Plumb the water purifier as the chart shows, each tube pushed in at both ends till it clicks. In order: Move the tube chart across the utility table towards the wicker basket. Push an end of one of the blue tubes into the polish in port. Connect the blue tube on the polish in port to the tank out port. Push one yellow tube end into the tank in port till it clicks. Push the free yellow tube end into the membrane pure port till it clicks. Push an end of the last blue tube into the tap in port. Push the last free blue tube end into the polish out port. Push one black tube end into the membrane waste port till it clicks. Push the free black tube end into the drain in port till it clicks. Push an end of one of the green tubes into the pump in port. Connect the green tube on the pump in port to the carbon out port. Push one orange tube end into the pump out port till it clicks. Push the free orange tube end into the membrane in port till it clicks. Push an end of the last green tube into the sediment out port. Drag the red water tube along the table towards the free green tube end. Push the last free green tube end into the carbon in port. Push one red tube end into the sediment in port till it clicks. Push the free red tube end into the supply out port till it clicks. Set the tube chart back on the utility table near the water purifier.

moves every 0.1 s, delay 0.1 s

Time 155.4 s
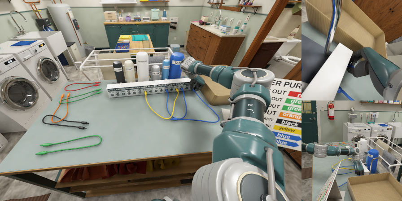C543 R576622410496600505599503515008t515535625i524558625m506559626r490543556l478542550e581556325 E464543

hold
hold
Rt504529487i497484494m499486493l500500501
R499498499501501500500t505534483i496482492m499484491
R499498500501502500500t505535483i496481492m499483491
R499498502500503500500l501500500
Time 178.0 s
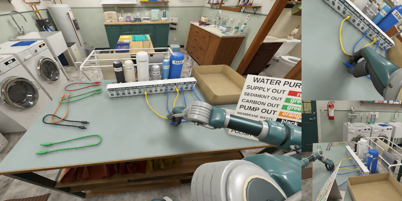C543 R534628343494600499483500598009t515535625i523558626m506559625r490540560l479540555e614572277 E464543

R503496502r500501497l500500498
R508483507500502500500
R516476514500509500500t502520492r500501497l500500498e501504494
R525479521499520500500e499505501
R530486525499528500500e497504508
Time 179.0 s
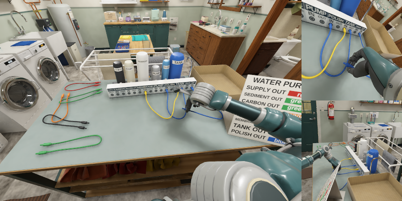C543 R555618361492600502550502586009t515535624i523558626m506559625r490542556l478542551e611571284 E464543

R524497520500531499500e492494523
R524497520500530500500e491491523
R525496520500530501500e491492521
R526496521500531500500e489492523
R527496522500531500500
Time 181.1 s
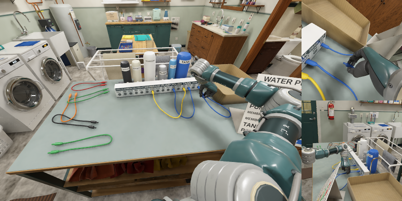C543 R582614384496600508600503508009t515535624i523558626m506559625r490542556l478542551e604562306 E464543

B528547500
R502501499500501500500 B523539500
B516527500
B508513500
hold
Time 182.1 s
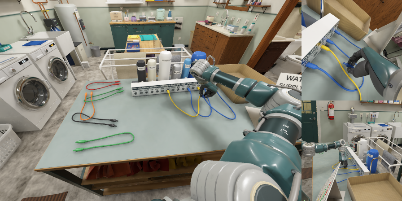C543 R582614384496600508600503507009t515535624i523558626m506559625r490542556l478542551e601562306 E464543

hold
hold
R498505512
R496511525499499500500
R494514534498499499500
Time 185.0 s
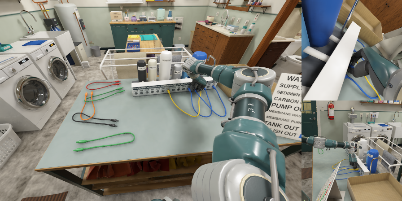C543 R579622408496600504600503509009t515535624i523558626m506559625r490543556l478542551e582554325 E464543

R499498499
hold
R499499497
R500499495
R500498494
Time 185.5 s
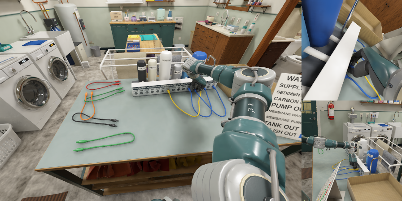C543 R579622408496600505600503509009t516535624i523558626m506559625r490543556l478542551e582555324 E464543

R500497495
R499497498
R499498500
R499498501
R499499501
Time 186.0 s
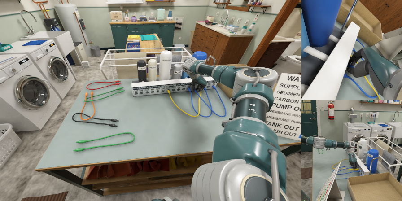C543 R579621408497600505600503509009t515535624i523558626m506559625r490543556l478542551e582554324 E464543

R499499501
hold
hold
R500499498
R500499496
R501501496
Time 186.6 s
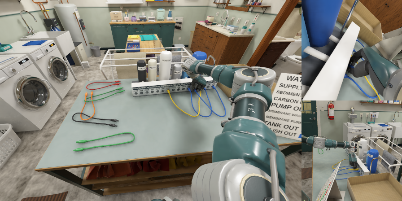C543 R579622408496600505600503509009t515535625i523558626m506559625r490543556l478542551e582554324 E464543

R502503497
R501502498
R500500500
R499499501
R499499501
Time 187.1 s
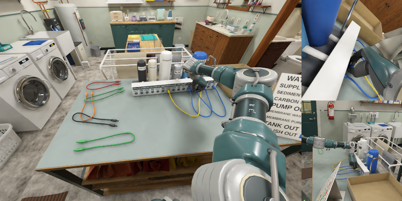C543 R579623408496600505600503509009t515535625i523558626m506559625r490543556l478542551e582555325 E464543

hold
hold
hold
R499499499t504528488i497484493m499487494
R499499500501501500500t505533485i497481491m499485493
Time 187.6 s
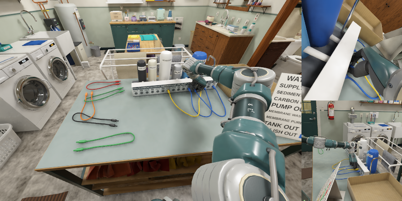C543 R579623408496600505600503509008t515535624i523558626m506559625r490543556l478542551e581555325 E464543

R499498501501502500500t505534484m499485493
R498498502501503500500
R497498504500504500500i494483492
R496498506501505500500t504536482i494484493m500484492
R496498505
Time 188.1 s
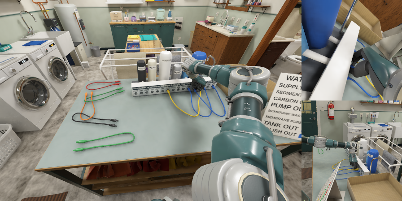C543 R579623410497600505600503503007t514535624i523557625m504559625r490543556l478542551e578555328 E464543

hold
R498498501501500501500
hold
Rt507540478i495480491m502481490
R498498502t508544473i494477489m502479488
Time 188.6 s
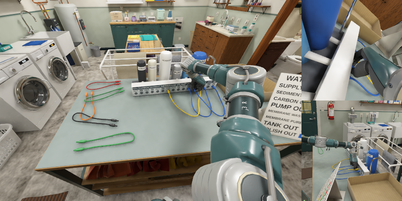C543 R578623410497600506600503501007t514536624i525557625m504559625r490543556l478542551e577555328 E464543

Rt508545473m501478488
R497498503501501500500m499476487
R496498504501503500500
hold
hold
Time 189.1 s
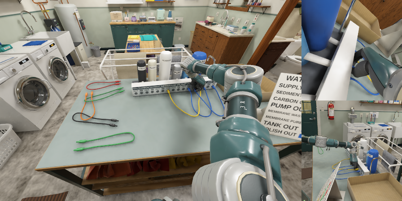C543 R579623411497600505600503498007t512537624i525556625m505560626r490543556l478542551e576555329 E464543

hold
R496498502501498501500t510542476i494479490m500477487
R496497502501497501500t510540478i495480491m500478488
R495496502t509538479i495481491m500479488
R495495502t509537481m499479489
R496496501501499500500t509536481i500479490m499481490
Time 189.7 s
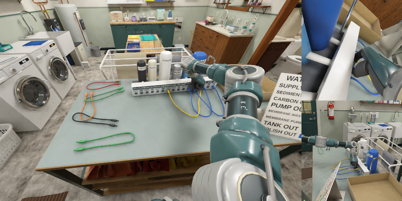C543 R578622411497600505600503500007t513537624i523558626m506559625r490543556l478542551e577555328 E464543

R495496501t508536482i495481492
Rt508536482i492484493
R495498501
Rt509535483i494483492
R498499500i497480491
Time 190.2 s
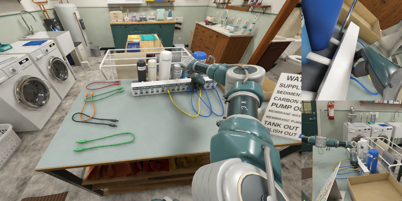C543 R578622411497600506600503501007t513537624i523558626m507559625r490543556l478542551e577554328 E464543

Rt510534483
hold
hold
R498499499t505518493i499490496m499490495
R499499498t500500501i501500500m500499500
R499499497t500499500i500501500m500501500
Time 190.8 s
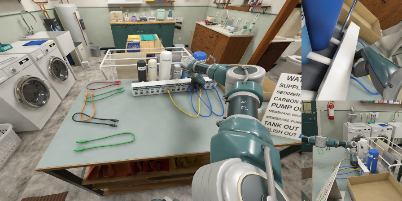C543 R578622411497600506600503501009t513536624i523559626m507560625r490543556l478542551e577555328 E464543

Rt500499500i499501500m500501500
R499499497500501500500t500499499i499502499m500502499
R499499496501502500500t500498499m500502499
R500500490503505499500t501493500i500505500m500506500r500499502l500499501e504498497
R502501484505509498500t501494500i501505500m499506500r500498506l501498505
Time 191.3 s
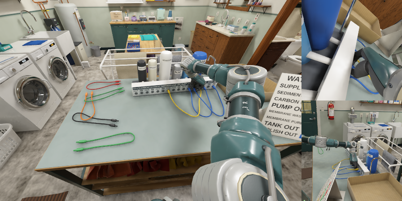C543 R578622409497600508600503498017t513532624i522563626m507565625r490543557l478541551e579554327 E464543

R502501481506511497500t502496500i501503500m499503500r500499505l500499504
R502501483505510497500i501500500m499498500r500499503l500499503
R501501489503506498500t501500500m500497500r500500502l500500502
Rm500497500r500500502
Rr500500502l501500502
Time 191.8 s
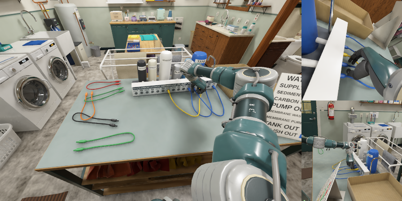C543 R579623404503599516599500485022t515528624i523565626m507565625r490541563l478540557e583554324 E464543

Rt500502500i500496499m500497500r500499504l501499503
Rt500504500i500494499m500495500r500499503
Ri500494500
Rt500503500i500496500m500495500
R499499499t500503500i500496500m500495500
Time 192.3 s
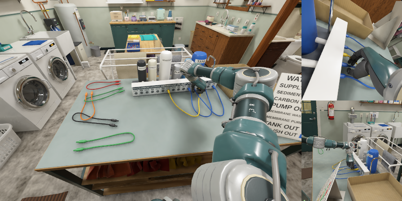C543 R579623404503599515599500485011t515532624i523559625m507559625r490540566l479539560e583554324 E464543

Rt500503500i500495500m500495500
Rt500503500i500495500m500495500
Rt500504500i500495500m500494500
Ri500495500m500494500
Rt500505500i500499500m499493499
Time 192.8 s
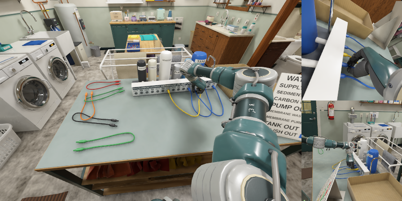C543 R579623404503599515599500485004t515535625i524553626m507554627r490540566l479539560e582554324 E464543

Rt500506500m499493499
Rt500504499i499496499m499496498
Rt501514495i498490497m499490495r500500498l500501499
Rt502525490i496485495m498485492r500500497l501500497
Rt504535484i495481492m498481489l501500497
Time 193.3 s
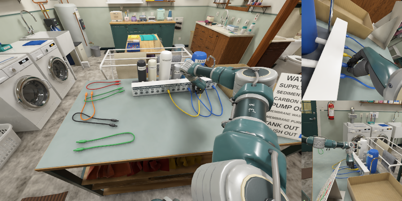C543 R579623404503599515599500485002t516535625i524552626m508552627r490540564l479539558e582554324 E464543

Rt504538481i494480491m496480488r500500497l501500497
Ri495480490r500500497l501500497
Rt504538481
Ri494481491r500500497l500500498
R500499500l500500498
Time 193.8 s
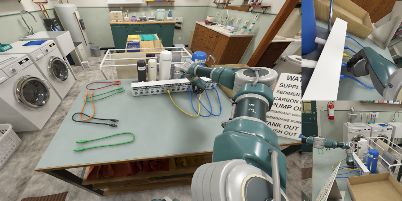C543 R579623404503599515599500485001t516536625i524551626m507552627r490540560l479539554e582554325 E464543

Rr500501497l500501498
R501499500t504538481m497479487
Rl500501499
Rr500501499l500501499
hold
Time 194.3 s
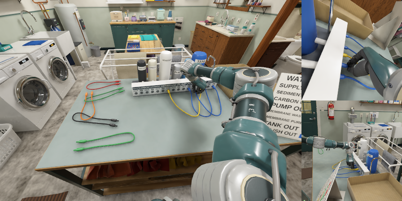C543 R580623404503599515599500485001t515535625i524550626m506552627r490542557l478541551e582554325 E464543

Rr500501499l500501499
Rr499501499l500501499
R499499501501501500500
R498500504501504500500r500501499
R497500507502507501500r500501499
R495499510502508501500
R494498511502507501500
R493497511502504500500
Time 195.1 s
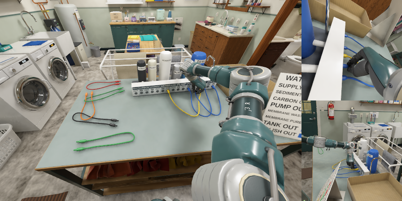C543 R579623406503599515597500475000t515536625i524550626m506552627r490543556l478542551e578554329 E464543

hold
R494498508
R494498506
R494497506
R495497507
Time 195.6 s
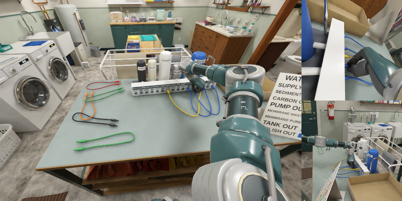C543 R579622407504599516596500472000t515536625i524551626m506552627r490543556l478542551e576554329 E464543

R495497507
R494496506
hold
R492497506
hold
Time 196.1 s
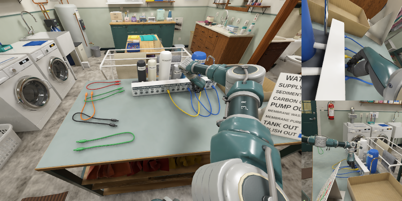C543 R579622407504599515596500472000t515536625i524551626m506552627r490543556l478542551e576554329 E464543

R492498506
R495499504501494500500
R498500502500489500500
R500500499500489500500
R500500498500492500500
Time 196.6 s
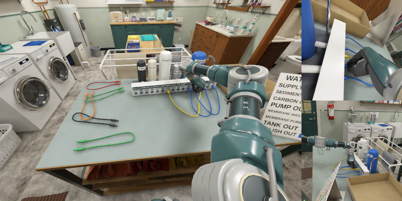C543 R579622406503599515598500482000t515536625i524551626m506552627r490543556l478542551e580554326 E464543

hold
R498499499500498500500
hold
hold
R497500500500501500500t504534484i495483492m498483489r500500501l500500501
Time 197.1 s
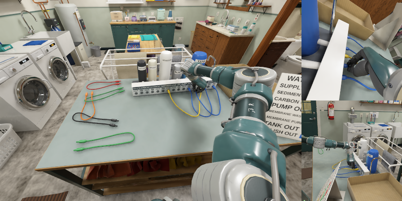C543 R580622405503599515599499486000t515536625i524551626m506552627r490543556l478542551e582554325 E464543

R497500501t502517493i499499499m500496495r500498503l500500503
R497499500500501500500t500496498i501512500m500512498r500498506l501498507
Rt500488500i501516500m499517499r500498508l501498504
R498499499t500485501i501516499m499517500l500499502
R499497497t500489501i499510499m500510500r500500504l500500502
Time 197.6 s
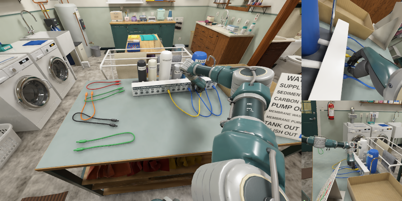C543 R579622406503599515599500485025t515527624i524567626m506567625r490540564l478540556e581554325 E464543

R500488492499495501500t500496500i499503499m500504500
R502478486498490502500t500499500
R505477474497485502500i500499500m500499500l500500501
R507482464496483502500m500498500
R508487462496484502500
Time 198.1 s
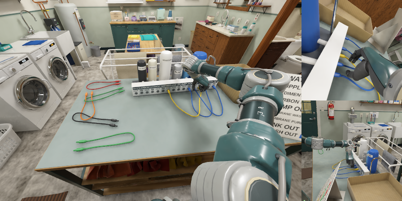C543 R580614396498599511600502504031t515524624i524570625m506570625r490540566l478540558e594557315 E464543

R506490467497487502500l501500501
R503495480498493501500
R500498492499497500500l500499501
hold
hold
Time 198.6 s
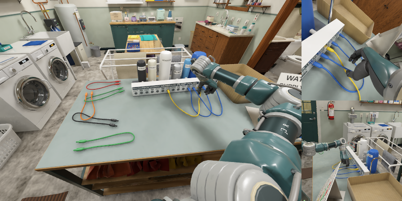C543 R582611388495600508599503516030t515524624i524569625m506569625r490540566l478539560e601561306 E464543

hold
R500499498l501500500
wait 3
Rt500499500i500502501
Rt500492501i499511502m499492496
Rt500479502i496523502m499481479
Rt500470500i496530499m500475461
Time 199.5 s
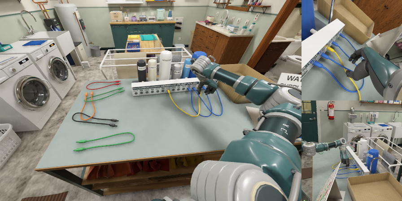C543 R582611388495600507599503516036t515519625i523577627m505564622r490540566l479539560e601561306 E464543

Rt500473497i494524496m501484459
Ri494513496m501496476
Rt500493498i496505498m501499491
Rm500500495
hold
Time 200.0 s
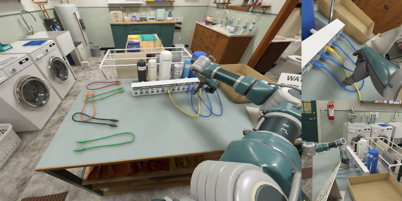C543 R582611388495600507599503516071t515488623i515605624m506544578r490540566l479539560e601561306 E464543

hold
B501503500
B506511500
B514523500
B522536501
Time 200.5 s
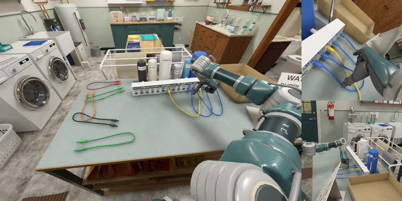C543 R581612387495600507599504516072t515488623i515606624m506544574r490540566l479539560e599561306 E464543

B527546501
B530553501
B532555501
B531554501
B529549501
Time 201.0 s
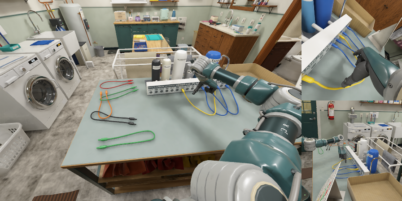C543 R582611388495600508599503516072t515488623i515606624m506544574r490540566l479539560e598561306 E464543

B524542501
B519532501
B512521500
B505509500
hold
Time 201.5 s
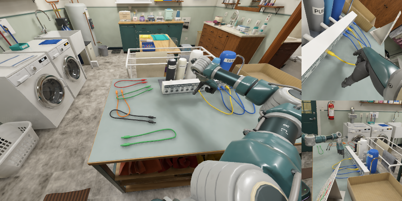C543 R583611388496600507599503516072t515488623i515606624m506544574r490540566l479539560e602561306 E464543

hold
hold
hold
hold
hold
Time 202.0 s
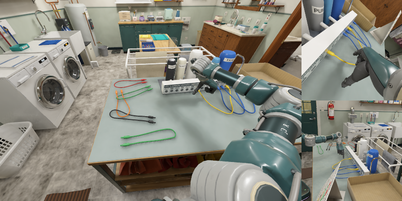C543 R582611388495600507599503516072t515488623i515606624m506544574r490540566l479539560e601561306 E464543

hold
hold
R485500495501499501500t500503501i500497501
R468500491502498502500t500508502i500492502
R454501487504497503500t500511501i500489501
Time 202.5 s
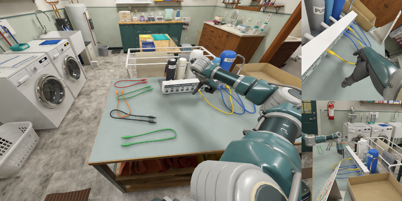C543 R576612386494599509598504518067t515491624i515602625m506544574r490540566l479539560e600561307 E464543

R448502486504496504500t500512501i500488500
R445502485501498504500t500509498i500489494
R445502486t500509493i500488486
R444502487497501500500t500511486i501488484
R444502486496502498500t501510484i501490488e466482531
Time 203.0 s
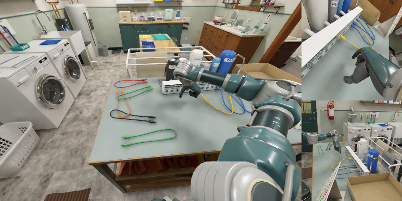C543 R551613380489599511598508520040t515507621i515582615m506544574r490540566l479539560e592556317 E464543

R444501486496502497500t501509488i501490495
R445500486497502497500t501512494i501492499
R445502486497502498500t500504500i501496499m500500499l500500499
R445502487498501498500t500501500i500499500m500499500l500501500
R445502487498501498500t500501499i500499500m500500501l500500501
